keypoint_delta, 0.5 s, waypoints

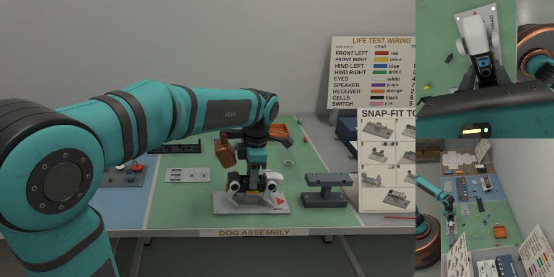R 128 527 712, 0 100 0, 3 0 -100, 41. Camera 616, 0 48 87, 100 0 0

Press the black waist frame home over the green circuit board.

R500507500499501491499501511
